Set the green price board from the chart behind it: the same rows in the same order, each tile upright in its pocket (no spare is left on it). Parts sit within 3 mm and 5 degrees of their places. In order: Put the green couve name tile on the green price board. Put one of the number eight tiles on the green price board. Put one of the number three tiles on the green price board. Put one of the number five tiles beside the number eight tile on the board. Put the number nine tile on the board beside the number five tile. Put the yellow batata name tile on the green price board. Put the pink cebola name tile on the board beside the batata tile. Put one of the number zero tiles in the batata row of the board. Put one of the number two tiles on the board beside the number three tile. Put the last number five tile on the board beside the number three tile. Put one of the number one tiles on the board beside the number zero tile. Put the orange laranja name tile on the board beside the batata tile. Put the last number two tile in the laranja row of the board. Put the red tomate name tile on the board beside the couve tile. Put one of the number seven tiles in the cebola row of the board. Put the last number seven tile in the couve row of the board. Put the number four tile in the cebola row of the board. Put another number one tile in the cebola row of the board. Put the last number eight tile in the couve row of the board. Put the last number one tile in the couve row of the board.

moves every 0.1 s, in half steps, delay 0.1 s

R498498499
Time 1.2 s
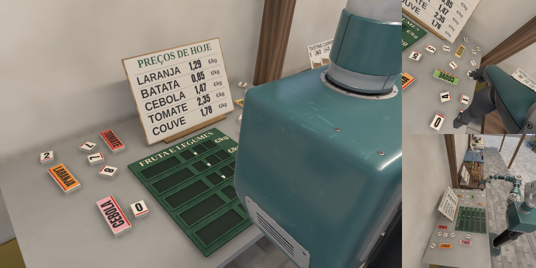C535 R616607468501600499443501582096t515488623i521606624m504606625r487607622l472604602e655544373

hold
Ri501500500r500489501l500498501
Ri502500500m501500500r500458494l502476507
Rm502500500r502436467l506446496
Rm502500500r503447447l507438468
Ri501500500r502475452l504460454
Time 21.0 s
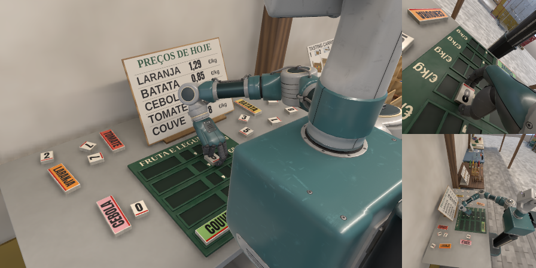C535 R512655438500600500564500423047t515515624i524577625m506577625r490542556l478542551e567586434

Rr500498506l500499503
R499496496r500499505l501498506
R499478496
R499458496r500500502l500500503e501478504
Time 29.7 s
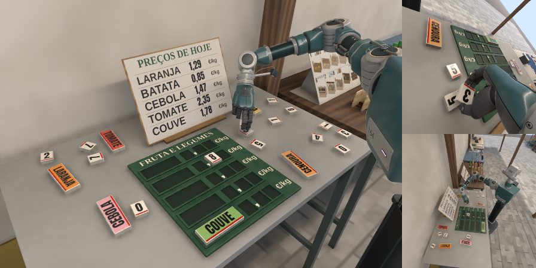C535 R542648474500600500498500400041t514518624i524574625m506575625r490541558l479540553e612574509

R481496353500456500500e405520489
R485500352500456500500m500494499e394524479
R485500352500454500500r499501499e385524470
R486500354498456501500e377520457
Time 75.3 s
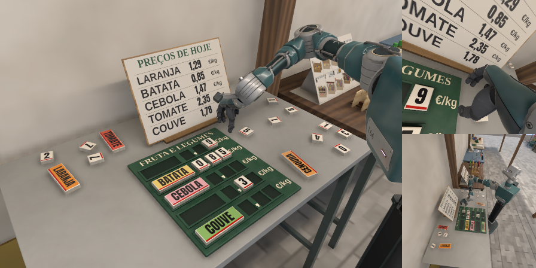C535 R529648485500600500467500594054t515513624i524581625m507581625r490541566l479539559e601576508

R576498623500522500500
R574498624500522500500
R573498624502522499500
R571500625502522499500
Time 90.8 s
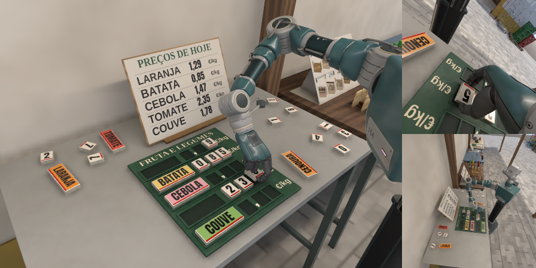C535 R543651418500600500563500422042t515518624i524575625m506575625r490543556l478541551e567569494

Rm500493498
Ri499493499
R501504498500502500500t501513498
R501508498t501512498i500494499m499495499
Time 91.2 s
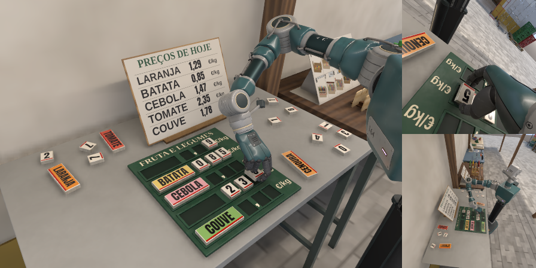C535 R543651418500600500562500422041t515518624i524574626m506574625r490543556l478541551e567569494

R501514498500502500500
R501516498t501509499i500496499m500496499
R501512498t500503500i499499500m500498500
R501508498t500499500i499500500m501500500
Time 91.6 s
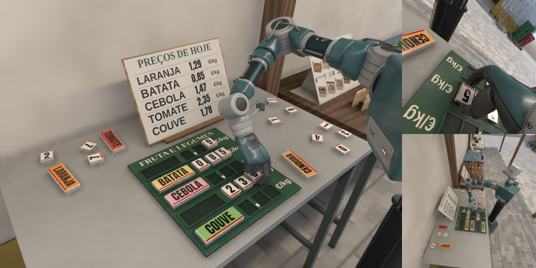C535 R543654418500600500562500421042t515517624i524575625m506575625r490543556l478541551e566570494

Rt500499500i500501500m500501500
Rt500498500i500502500m500502500
Rt500498500i500503500m500503500
Rt500496500i500506500m500505500r500499501l500499501
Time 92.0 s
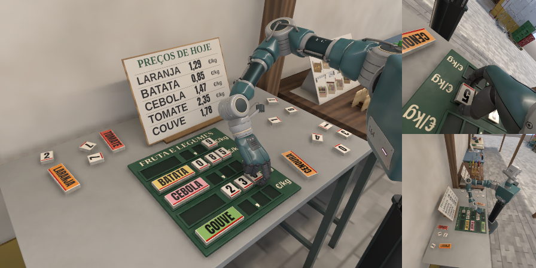C535 R543655418500600500562500421047t515515625i524577626m506577626r490543556l478541551e566571494

Rt500497500i500504500r500499502l501498503
Rr500498506l500498505
R503496497r500499504
R503484497r500497504
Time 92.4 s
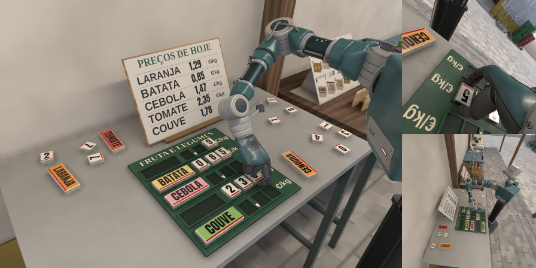C535 R543655418500600500562500421053t515512625i524581626m506581626r490541561l478539555e566571494

R502472501r500498503l501500502
R505468509500502500500t500501500r500499503
R509474522500504500500t500503500i500497500m500497500r500501504l501500504
R518482545500506500500i500499500m500498500l500500503
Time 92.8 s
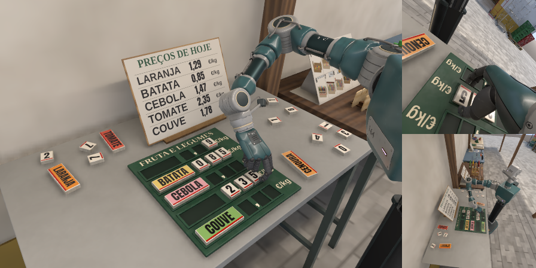C535 R544649420500600500561500421052t515513625i524580626m506580626r490539564l479539558e570569496

R524490568502508499500t501508499i500496499m500496499r500501500l500500501
R530496593501512498500t500501500i500499500m500499500r500500501l500500501
R536498613503514497500t500505499i500496499m500496499r500500499l500500499
R541500625503516497500t500498500i500500501m500500501r500500501l500500501
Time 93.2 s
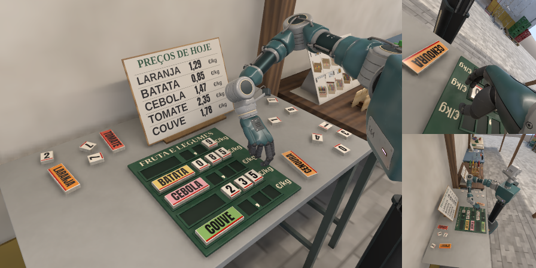C535 R549648439501600500554500416045t515517624i524577625m506577625r490540566l479539560e589569505

R543500629503516497500t500499500
R543500629503516497500i500501500m500501500
R541500630503516497500
R541500630503516495500
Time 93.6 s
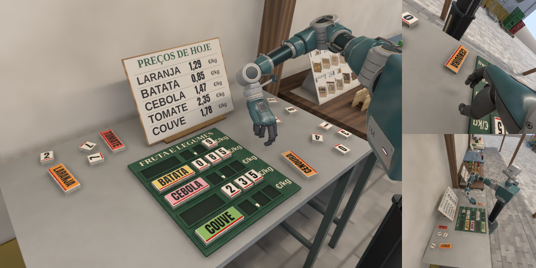C535 R558648466503600501544500410045t515517624i524577625m506577625r490540566l478539560e613570509

R543500629503516495500e577510498
R543500629503516497500e565514493
R541498632503516497500e552512493
R541498632503516497500e533506492
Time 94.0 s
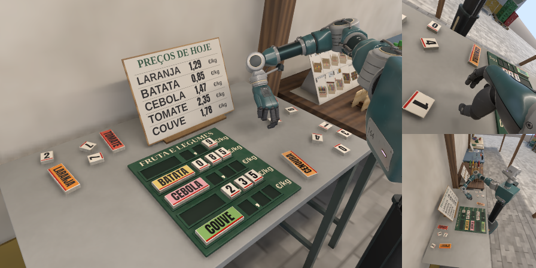C535 R567648493505600501533500406045t515517624i524577625m506577625r490540566l478539560e627572508

R541500632503516495500e515504495
R541500630503516495500e500502500
R541500630503516495500
R540500628503516497500
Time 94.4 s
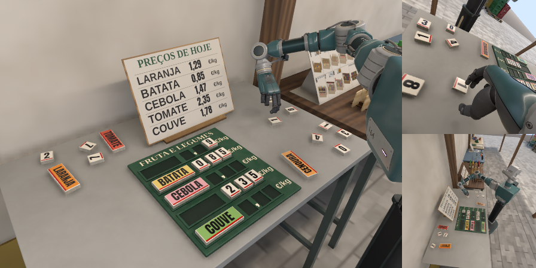C535 R575648520508600501522499402045t515517624i524577625m506577625r490540566l478539560e629573508

R537502623503514497500
R531506605503512497500
R526510586503510497500
R517516558
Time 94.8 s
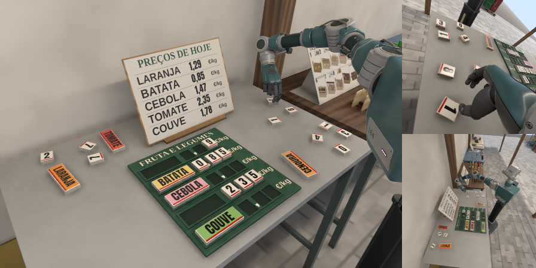C535 R583650542510600500512499401045t515517624i524577625m506577625r490540566l478539560e619572509

R508518535502502499500
R502512514502502499500
hold
hold
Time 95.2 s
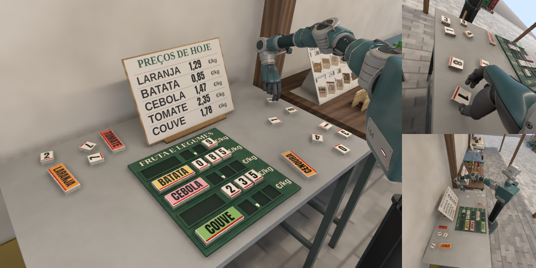C535 R583653548511599500510499401045t515517624i524577625m506577625r490540566l478539560e612573509

hold
hold
hold
R504496493
hold
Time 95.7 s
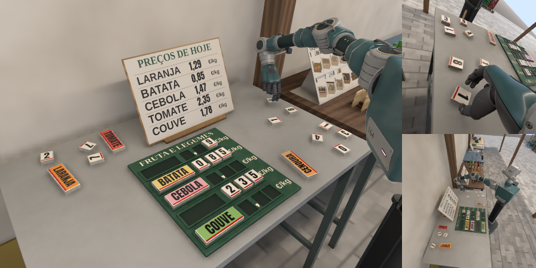C535 R583652547510599501511500401045t515517624i524577625m506577625r490540566l478539560e613573509

hold
hold
R503504497
R504512499
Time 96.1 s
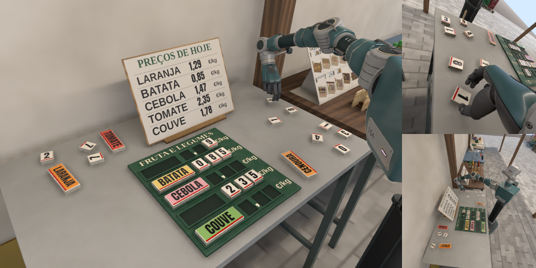C535 R584653547510599501510500401045t515517624i524577625m506577625r490540566l478539560e613573509

R502520499
R501522498t500503500i500498500m500498500
R503518495t500505500i500496500m500495500
R503512495i500496500
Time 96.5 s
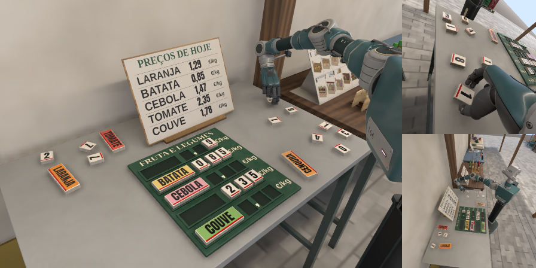C535 R584657548511599501510500401042t515519624i524575625m506575625r490540566l478539560e609575509

R505504494500502500500t500504500i500496500m500496500
R503500495t500504500i500496500m500497500
Ri500499500m500499500r500500499l501500499
Rt501509498i500497499m500496499r500500497l501500497
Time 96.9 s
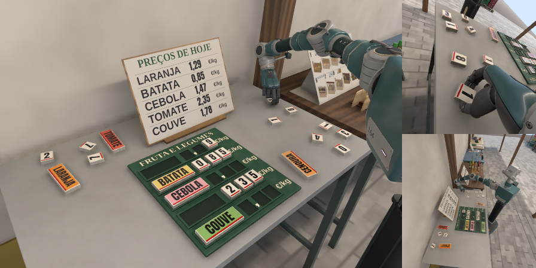C535 R584658548511599500510499400036t515521624i524572625m506572625r490540566l479539560e608575509

R503494495t501514497i499495499m500494498
R503476495t501513497r500500497l501500497
R502454493t500513497i499493499m500492498r500500497l501500497
R496450487501502502500r500500497
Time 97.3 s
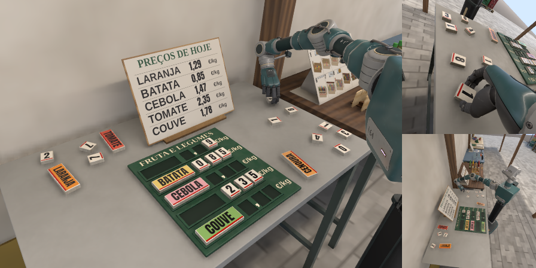C535 R584654548511599501510500400034t516523624i523572625m507572625r490540562l479539556e611574509

R486458475500506500500r500500497l500500498
R468472457500510500500r500500497l500500498
R451482440500516500500
R432490420500522500500t501513497r500501497l500501498
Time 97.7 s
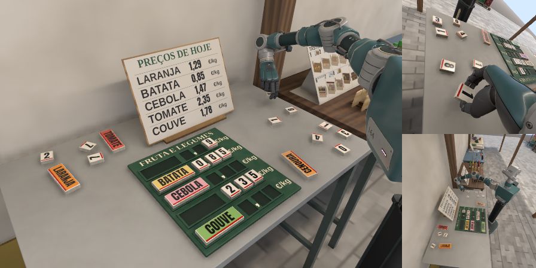C535 R577648541510599500503500400033t515523624i523571625m507571625r491540559l479539554e618572509

R418494406500526500500
R410496395500528500500
R407498392498528501500
R405498393499530502500m499493498r499501499l500501499
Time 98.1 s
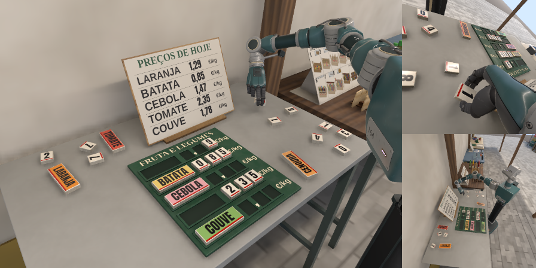C535 R559648521511599499484501401033t515523624i523571625m507571625r491541557l479540552e620572509

R405498393499530502500
R405498393499530502500
R405498393499530502500
R405498393499530502500r500502499l500501499
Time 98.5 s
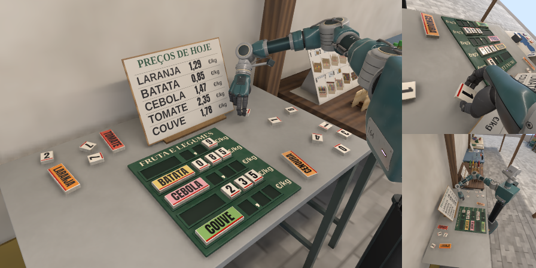C535 R539648499510599496464500407033t515523624i523572625m506571625r490542556l478541551e614571509

R407498392501530502500
R405498393501530502500e436494496
R405498393499530502500e427492493
R405498393499530502500e421492486
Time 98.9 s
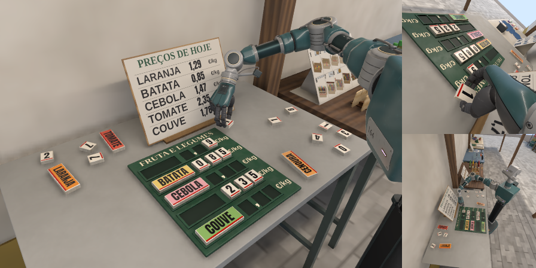C535 R520647477509599494445500416033t515523624i523572625m506571625r490543556l478542550e601570508

R405500393501530502500e415494481
R406500394501528502500e411494474
R412502399501528502500e406488465
R424506412501524502500
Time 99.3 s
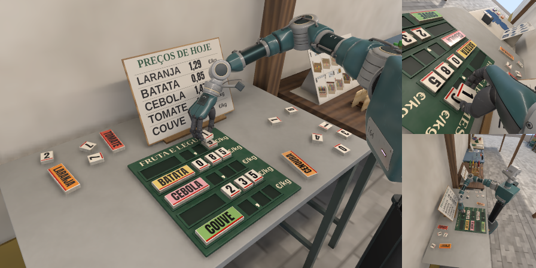C535 R501648456508599492429501429033t515523624i523572625m506571625r490543556l478542550e583569503

R439508428501520502500
R459516452501514502500
R474518470501508502500
R490514486501504502500
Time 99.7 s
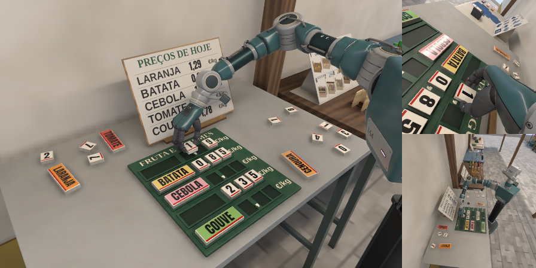C535 R491651445507599492422501437033t515523624i523572625m506571625r490543556l478542550e572568497

hold
hold
hold
hold
hold
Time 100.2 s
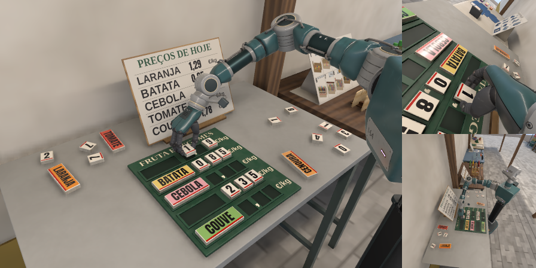C535 R490652445507599492422500438033t515523624i523572625m506571625r490543556l478542550e571568497

R502498499
hold
R502500499
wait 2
R501502498500498500500
R501506498
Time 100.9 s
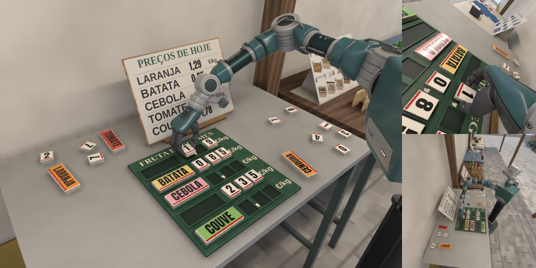C535 R490652445507599492422500438033t515523624i523572625m506571625r490543556l478542550e571568497

R501510498500498500500
R501512498t500510498i500495499m500494498
R503512497t500503500i500498500m500498500
R501506498t500499500i500501500m500501500
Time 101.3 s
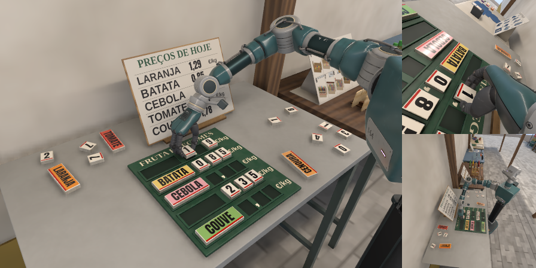C535 R490654445507599492423500437034t515523624i523572625m506571625r490543556l478542550e571570497

R501502498t500499500i500502500m500502500
Rt500499500i500502500m500502500
Rt500498500i500503500m500502500
Rt500497500i500503500m500503500
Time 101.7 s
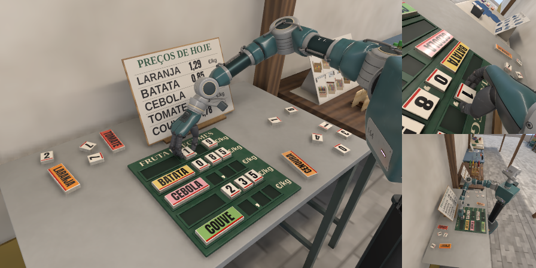C535 R490655445507599492423500437038t515521624i524574625m506573625r490543556l478542550e570570497

Ri500502500
Rt500498500m500502500r500498504l500498504
R503484497t500498500l501497504
R503464497i500501500r500498507l500499504
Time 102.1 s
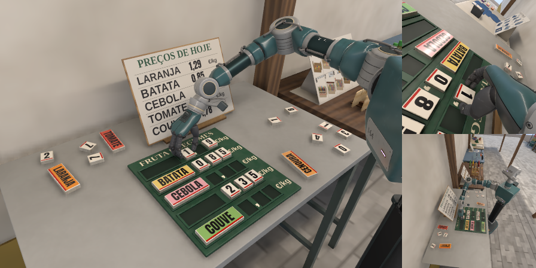C535 R490655445507599492423500437043t515518624i524576625m506576625r490542557l478541552e571570497

R501454504502500501500l500500502e507478504
R502460512503498503500m500501500r500500503l500500502e510480505
R500472527508498506500t500495500i500505500m500505500r500500502
R500482542511498507500r500500502l501500502
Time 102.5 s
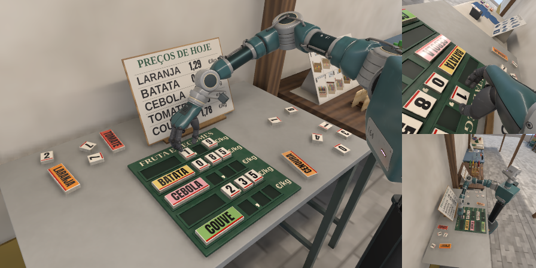C535 R490647447505600493423500436045t515517624i524577625m506577625r490541563l478540556e573565498

R498490542511498507500r500500502
R498494530506498507500i500501500r500500502l500500502
R500498515
R501498504502500501500r500499501
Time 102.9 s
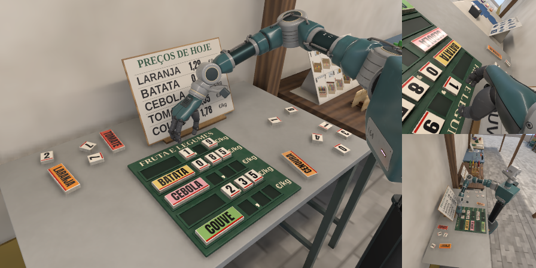C535 R489645455500600499424500435054t515512624i524581625m506581625r490541565l478540558e576566500

R502500499l501500501
hold
hold
Rl500499501
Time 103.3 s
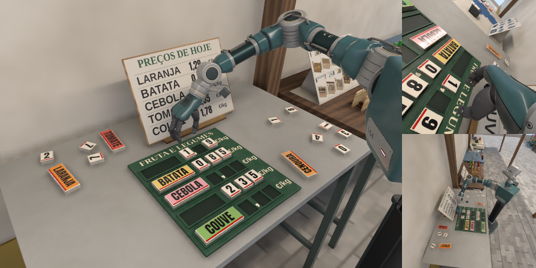C535 R489645456500600500424500435054t515512624i524581625m506581625r490540566l479540559e576565500

B501501500
B504505500
B510511500
B517518500
B524524500
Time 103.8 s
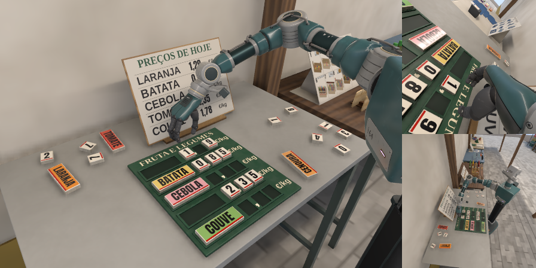C535 R486645454500600500424500435054t515512624i524581625m506581625r490540566l479539560e572565496

B530531501
B536536501
B540541501
B544545500
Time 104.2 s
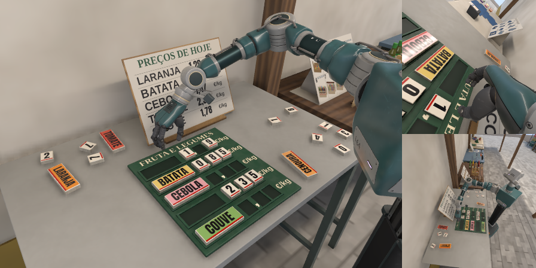C535 R471645442500600500424500435054t515512624i524581625m506581625r490540566l479539560e556565484

B547548501
B549550501
B551552501
B551553500
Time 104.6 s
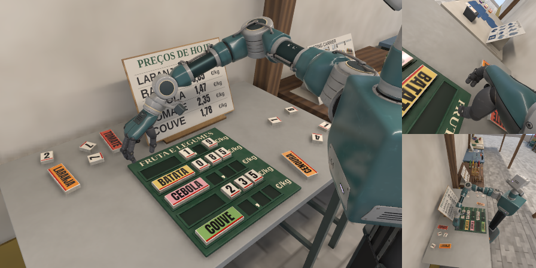C535 R450645424500600500424500435054t515512624i524581625m506581625r490540566l479539560e534565466

B551552501
B549550501
B548548501
B545545501
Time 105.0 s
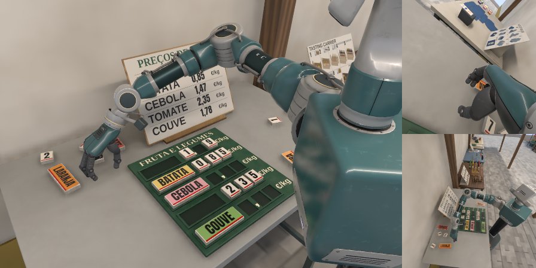C535 R426645405500600500424500435054t515512624i524581625m506581625r490540566l479539560e511565447

B541542501
B536537501
B530531500
B524525500
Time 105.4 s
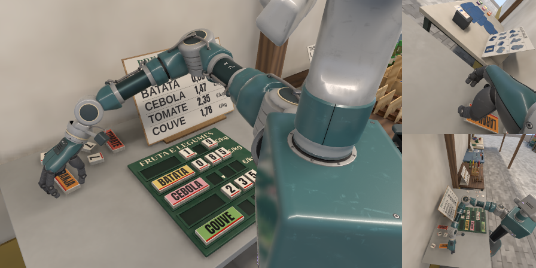C535 R408645389500600500425500434054t515512624i524581625m506581625r490540566l479539560e494565433

R504498499 B518519500
B512512500
B506505500
hold
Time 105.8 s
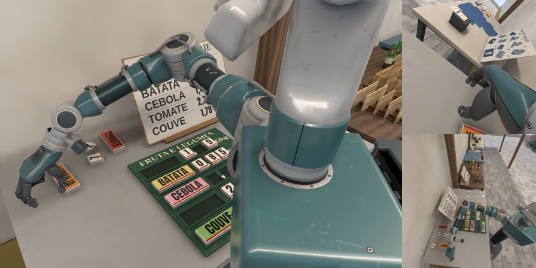C535 R400645383500600500425500434054t515512624i524581625m506581625r490540566l479539560e488565428

hold
hold
hold
hold
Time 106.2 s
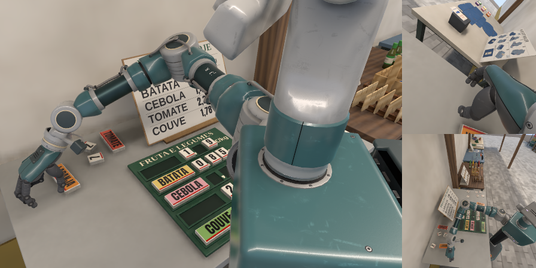C535 R401645384500600500424500434054t515512624i524581625m506581625r490540566l479539560e488565428

hold
hold
hold
R500500506
R499502519500498500500
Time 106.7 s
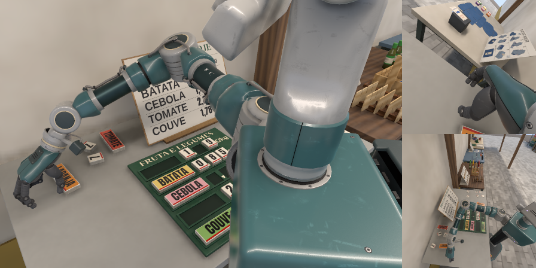C535 R400645383500600500425500434054t515512624i524581625m506581625r490540566l479539560e487566428

R496506543
R494508564500496500500
R491510588500496500500
R488512600500494500500e502524499
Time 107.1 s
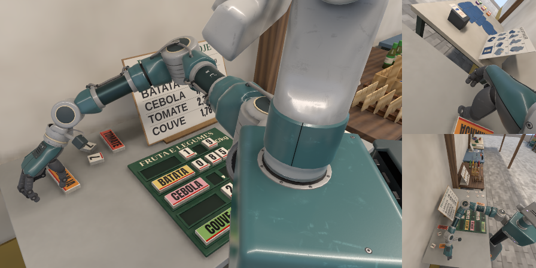C535 R399647394500600500426500433054t515512624i524581625m506581625r490540566l479539560e489570429

R488516593
R489516576501496502500
R495520552
R497520532502498499500
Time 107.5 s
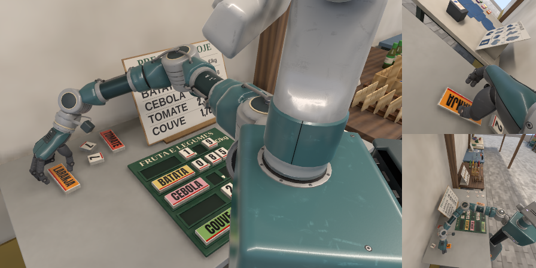C535 R396651412500600499428499431054t515512624i524581625m506581625r490540566l479539560e488575428

R500514513
hold
hold
hold
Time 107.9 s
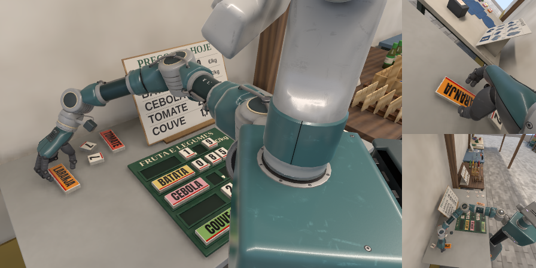C535 R396653415501600500429500430054t515512624i524581625m506581625r490540566l479539560e487576427

hold
hold
R504504501
R505510503
R504518501
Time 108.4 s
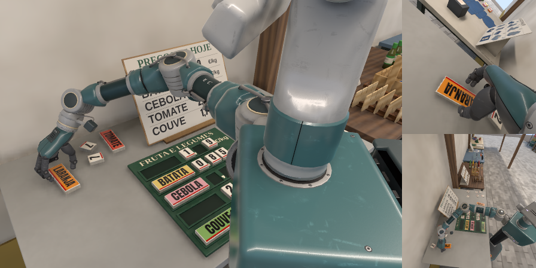C535 R396654416501600500428500430054t515512624i524581625m506581625r490540566l479539560e487577427

R501522498t500503500i500497500m500497500
R501518498t500505500i500495500m500495500
R501510498t500505500i500495500m500495500
R503504497t500505500i500495500m500495500
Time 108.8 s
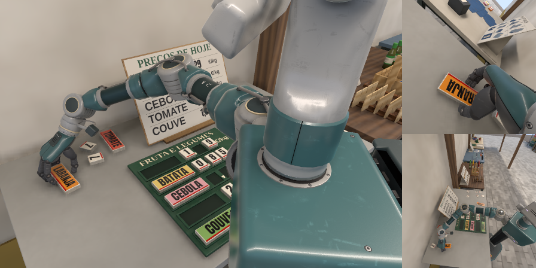C535 R396658416501600500429500430046t515516624i524577625m506577625r490540566l479539560e486579427

Rt500504500i500496500m500496500
Rt501500500i500500501m500499500
Rt501505499i500498500m500498499r500500499l500500499
R501494498t501511498i500496499m500495498r500500497l501500497
R503476497t501515497i499493498m500493498
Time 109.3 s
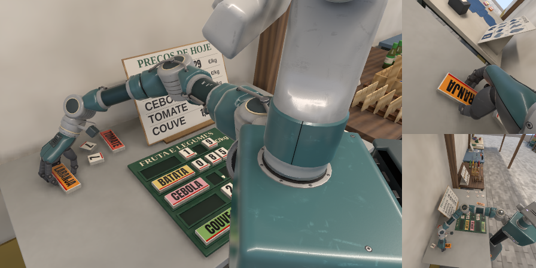C535 R396658416501600500429500430043t515518624i524575626m506575625r490540565l479539559e486579427

R503456497501498502500t500513498r500500497l501501497e504476505
R515450500500494500500t500514498i499492499m500492498r500500497l501501497e509474508
R526458503500486500500r500500497
R550474506500474500500t501514498r500500497l500500498
